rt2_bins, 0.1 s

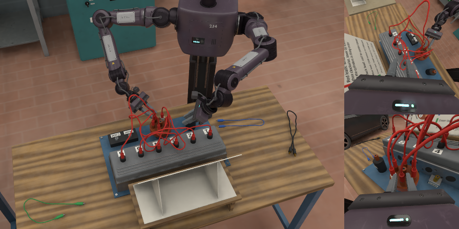R 406 -235 127, 38 81 -45, 90 -43 0, 23. L 628 -51 376, -6 -65 -76, -100 9 0, 23. Base. Camera 1649 -6 1590, -65 -7 -76, -11 99 1

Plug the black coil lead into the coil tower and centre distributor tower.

0 125 122 135 128 128 128 201 128 128 128 128 128 128 201 128 128 128
